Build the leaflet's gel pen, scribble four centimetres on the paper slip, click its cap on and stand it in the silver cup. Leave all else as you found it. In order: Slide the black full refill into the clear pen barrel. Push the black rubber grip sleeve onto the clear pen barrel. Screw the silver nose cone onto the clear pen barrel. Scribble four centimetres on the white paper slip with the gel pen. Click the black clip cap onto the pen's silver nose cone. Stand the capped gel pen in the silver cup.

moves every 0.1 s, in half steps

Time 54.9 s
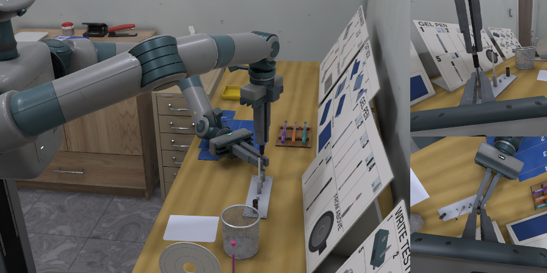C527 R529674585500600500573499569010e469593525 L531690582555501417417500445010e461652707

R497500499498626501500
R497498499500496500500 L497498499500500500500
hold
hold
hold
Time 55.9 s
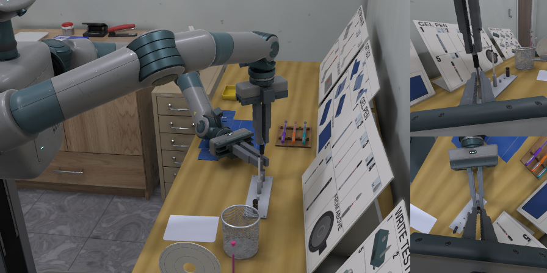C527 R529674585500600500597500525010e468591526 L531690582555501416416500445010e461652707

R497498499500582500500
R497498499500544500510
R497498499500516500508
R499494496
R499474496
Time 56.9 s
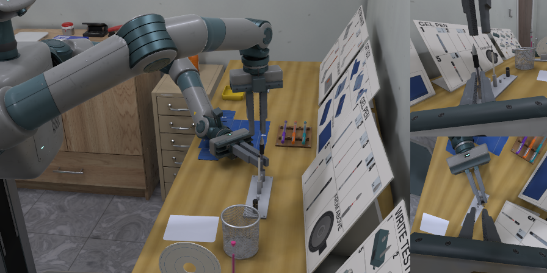C527 R525665581503600499599497516017e464582523 L531690582555500417417500445010e461652707

R415498421490404489500 L497474499
R401504411489388487500 L499448498
R392506405489380487500 L499412498
R390506404489378487500 L499390496500500500500e503430514
R390506406487376487500 L495388491496498508500e507418508
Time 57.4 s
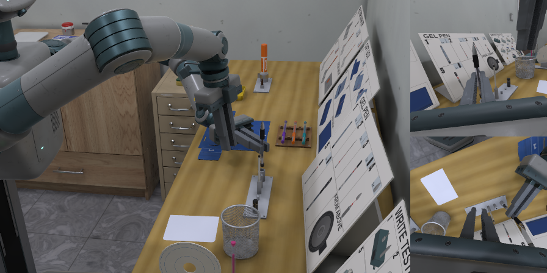C527 R504666562516599498555493583015e455572496 L531676582555501417417499445010e461645710

R390508406487378485497 L485402482492500520500
R394510411487382487500 L474430467483498544500
R401514419491388486500e438528365 L465454451474496566500
R416534433497396484500 L453470436465494584500
R429560446504400480500 L449476429462492593500
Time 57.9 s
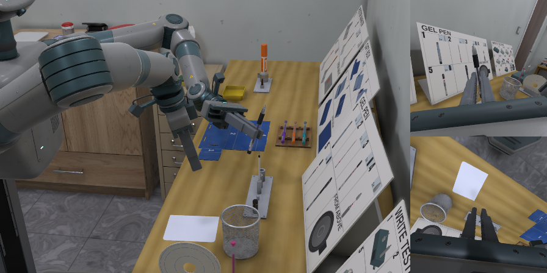C527 R484670545526596509474498597012e441575466 L525663573556509417427458446010e464630707

R437590456511398477500e450612363 L444476426462492599500
R439608463517396475503e442632363 L444476426460492602500
R443614468517402475500e437632375 L441476425460492602500
R447608475516416478495e444622403 L439476425458492603500
R465588484509444484500 L440480427460490600500
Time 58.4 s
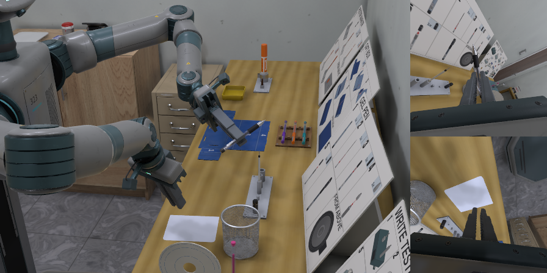C527 R473692538526589537418499558010e430600440 L513659558548524416482408464010e470620697

R480568492506470492500e488572470 L440490429460486600500
R491540499e500546487 L440512429464478601500e532518437
L442534429468472599500e538534430
L442548429472466600500e538552420
L442554429474464599500e537562420
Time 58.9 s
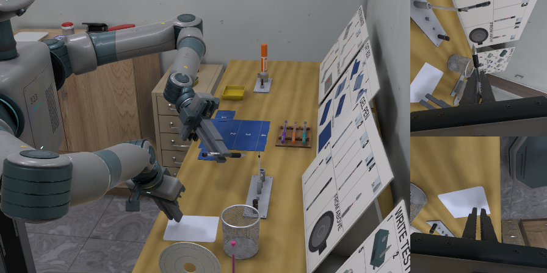C527 R471699537524588541414500551010e428609436 L502664542542536417554417491010e477624684

L440556429474464599500e531574416
R499498503 L440554429474464599500e525578418
L440554429474464599500e518590422
L441552431475466597500e511594425
L446548440477470584500e504590435
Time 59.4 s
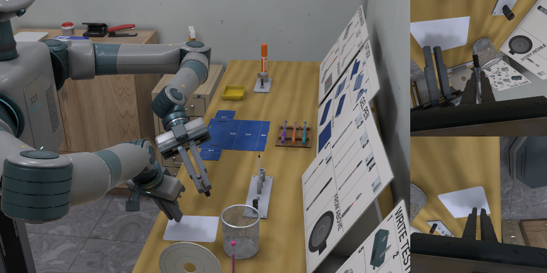C527 R471700537524588541414500551010e428609436 L489675527532549419594475522010e483641667

L457544453482476565500
L472544472489484542500
L485542486
L494528496496498508500
L498514501
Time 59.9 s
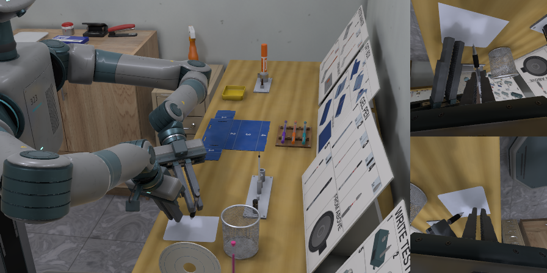C527 R471700537524588541414500551010e428609436 L485684522527551418595500532010e482655660

hold
L497500503500500500500
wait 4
R499498504 L499496504
hold
hold
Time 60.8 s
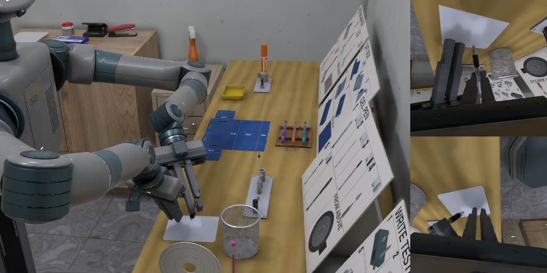C527 R472699538524588541414500551010e428609436 L485684522527551418595500532010e481655661

hold
hold
R495510504 L496510501
R491518505 L496522499
R491526505 L496528499
R494524502 L497526499
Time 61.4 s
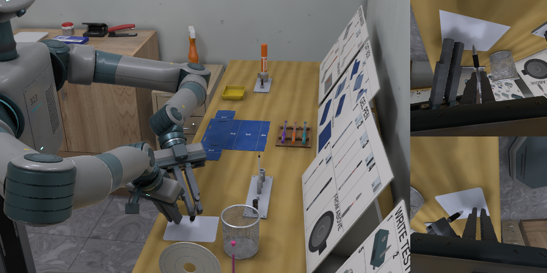C527 R471702538524588541414500551010e429611436 L485687522527551418595500532010e481658661

R496518501 L498520501
R498514501 L498516501
L499508503
R499504503500500500497
hold
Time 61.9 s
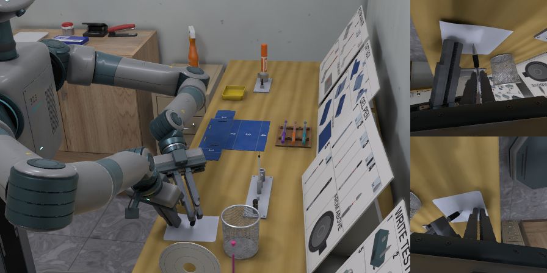C527 R471704538524588541414500551004e429613436 L485690522527550418595500531010e480660661

R499504503498500501505 L499504503
hold
hold
hold
hold
L508504504
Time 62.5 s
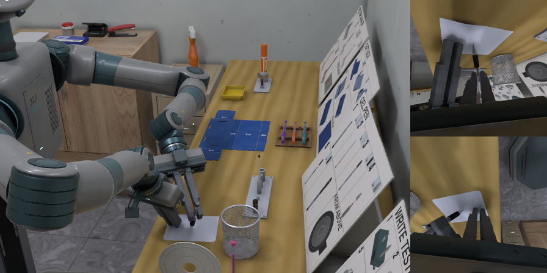C527 R471704538524588541414500551008e429613436 L485690522527550418595500531010e480660661

L514504504
L521504499
L521502495
L522502497
L523502501
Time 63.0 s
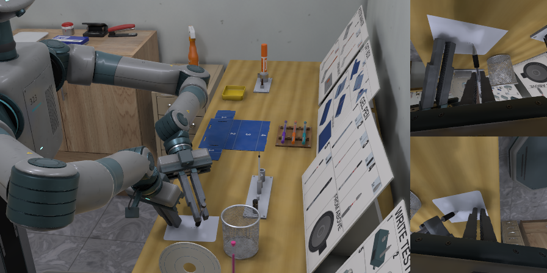C527 R471704538524588541414500551008e429613436 L489690521527551418595500531010e480659661

L523502501
L521502495
L522504497
L524502502
L524502503e503486503
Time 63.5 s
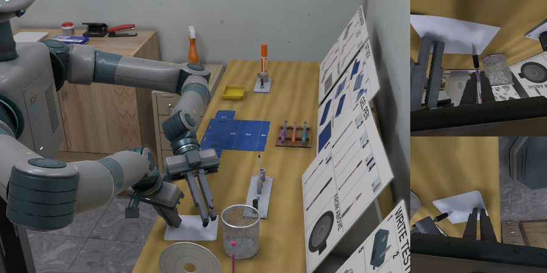C527 R471704538524588541414500551008e429613436 L493690521527551418595500531010e481657660

L523502501
R498504501 L516502499
L508500499
L503488501
L501476502
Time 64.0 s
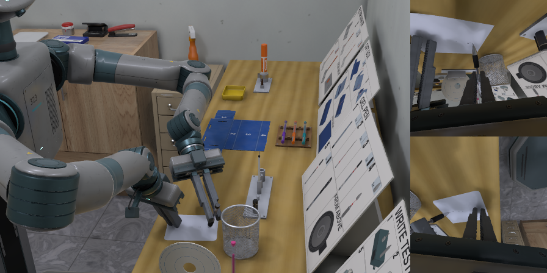C527 R471704538524588541414500551008e429613436 L496690520527551418595500532010e482655660

L501476502
hold
hold
L498496501
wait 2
L499478503
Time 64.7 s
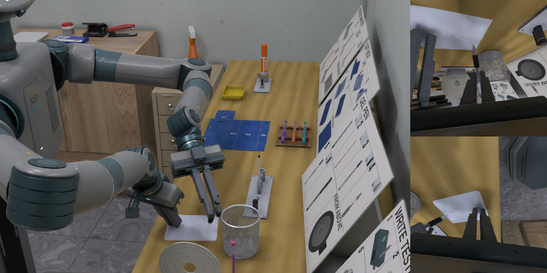C527 R471704538524588541414500551008e429613436 L496687520527551418595500532010e482653660

L497460505501502496500
L499454515506506479500
L496464527510514461500
L495474542515522438500
L492480553520528422500e496458546
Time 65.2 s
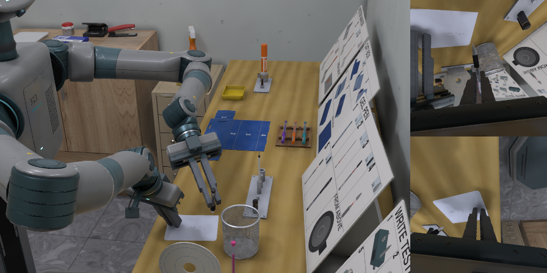C527 R471704538524588541414500551008e429613436 L496681524531549418595481525010e483647663

L491480562524532408500
L490480565526536403500
L489480567526536401500
R498502501 L489480567526536401500
R500484500 L486480566526536401500e479472568
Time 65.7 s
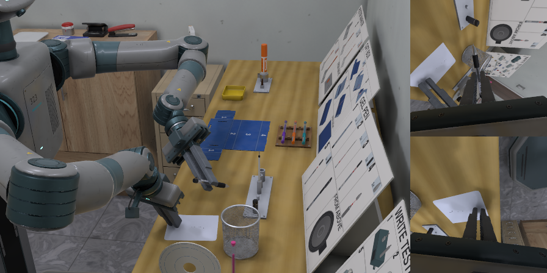C527 R471704538524588541414500551008e429613436 L494677537541538417562421495010e480639676

R505464503499500503505e500468506 L487482563526534401500e477472565
R521446506495498504500e511446521 L498488562530530401500e477470556
R541442509489496506500e530434540 L510496560534524400500
R572442514482494508500e554424568 L524504559538516401500
R597442518475492513503e575426591 L532510559540512400500
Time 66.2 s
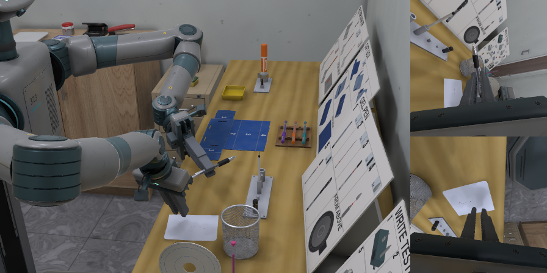C527 R477696539521591537413500549013e433603441 L495675550547525415491406468010e476633687

R613442521471490514500e584434607 L536512558542508399500
R618446524470490516503e587450616 L536512558542508399500
R622466525469490515500e593472627 L536512558542506399500
R624488524467488515504e597494638 L535510556540506400500
R621506523468488513500e594512642 L532510551540506404500e482520534
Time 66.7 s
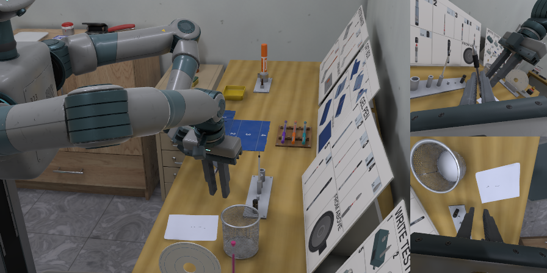C527 R502687543507598517409500542023e451593465 L503678562555512418432450447010e474631692

R616516520470490512500 L529510547537506414500e477530539
R594522517475492508500 L521506537530506431500e478530535
R569526511480494504500 L513504527521504451500e480528530
R539538504488496502500 L505502515511502471500
R518546498
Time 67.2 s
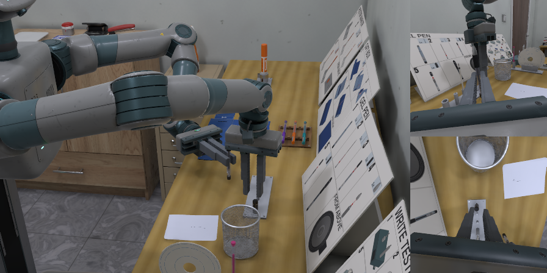C527 R521691547499600501407499537023e464598488 L508679569556501417417498444010e469636699

R505548496
R501540496 L499498498
R499526498
hold
hold
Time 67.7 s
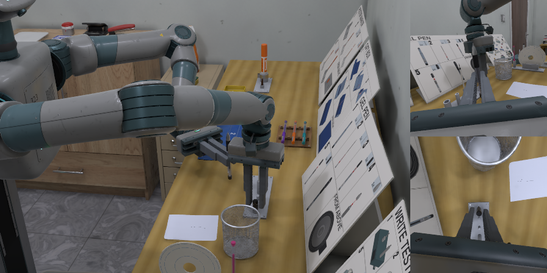C527 R522699547499600500407499537023e466603489 L508679570556501417417499444010e469637699

R497500499
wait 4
R497498497 L499498496
hold
hold
hold
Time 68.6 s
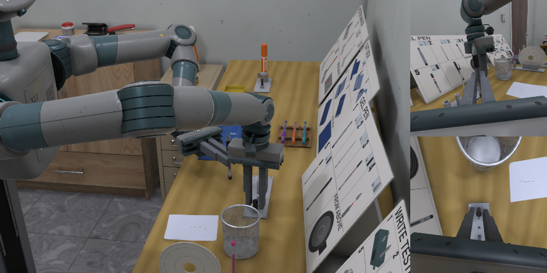C527 R522699546500600500407500537023e466603488 L508679569556501417417499444010e469637699

L497498499
hold
hold
R497498499500500500477
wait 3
R497484499499500498496
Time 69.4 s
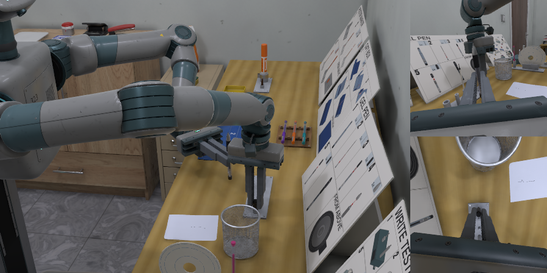C527 R522699546499600500407500537013e466603488 L508679569556501417417499444010e469637699

R497462499
R495428504500504500494
R489398516500512500500
R480378530500520500500e484432520
R472366541500528500500e480420530
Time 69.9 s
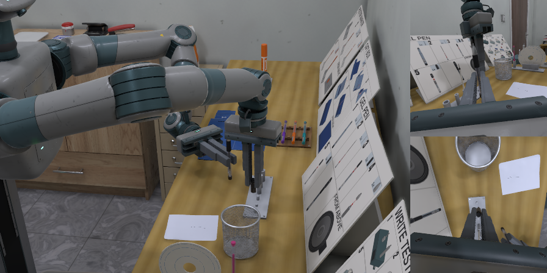C527 R520682549500600500410500543013e463594489 L508679569556501417417499444010e469637699

R468362549500534500500e476418535
R465362552501536502500e475422540
R463372554501538502500
R463388553501538502500
R460416558500540500500
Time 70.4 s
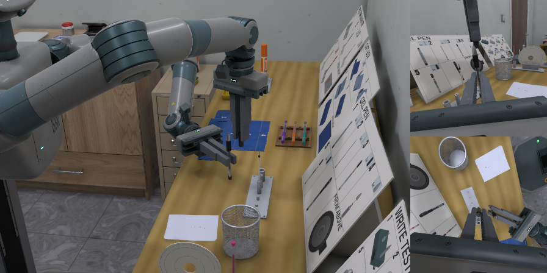C527 R513656560500600500425500566013e458577496 L508679569556501417417499444010e469637699

R456448565500546500500
R458476563500544500500
R466496549500536500500
R478506528500522500500
R489506512
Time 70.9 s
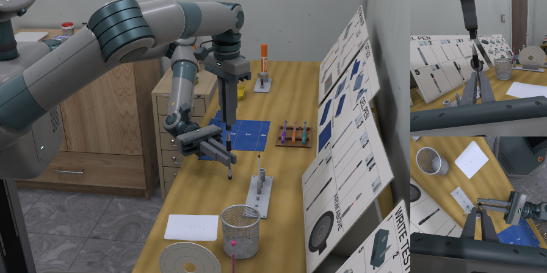C527 R507652571500600499444501583013e455570504 L508679569556501417417499444010e469637699

hold
hold
R496498499
hold
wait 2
R498508501
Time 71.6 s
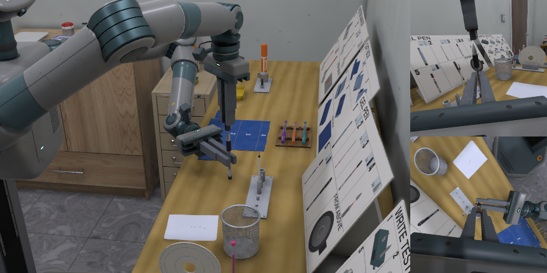C527 R506652571500600500444500583013e455570504 L508679569556501417417499444010e469637699

R499518503
R497530503
R499534503
R498534501
R497530499
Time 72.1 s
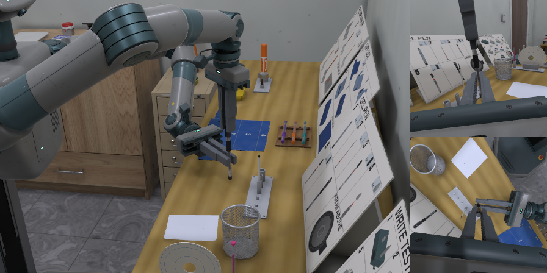C527 R506658572500600499445500583013e457572505 L508679569556501417417499444010e469637699

R497528497
R497524497e508510504
hold
hold
R497498499
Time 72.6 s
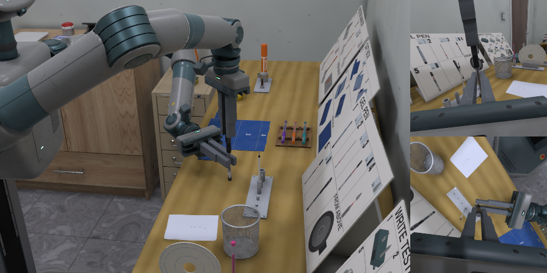C527 R506661572500600499444501583013e458573505 L508681569556502417417499444010e470637699

R497486499
R497486499
L497496499499502498500
hold
hold
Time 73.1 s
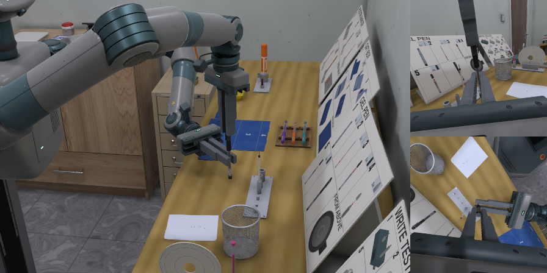C527 R506660572500600499445501583013e457572505 L508679569555501417417500445010e469636699

hold
L497502499500500500530
hold
L497500499
hold
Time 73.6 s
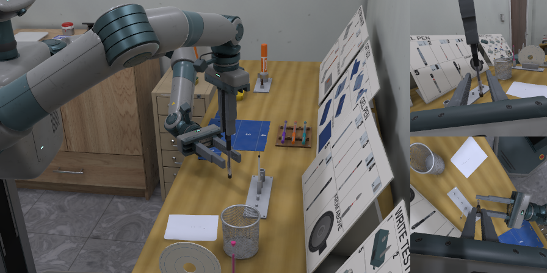C527 R506660572500600500444500583013e457573505 L508680569555501417417500445040e469637699

L496498499
L487498513
L476498529
L464496550
R497494499 L457496561e444522572
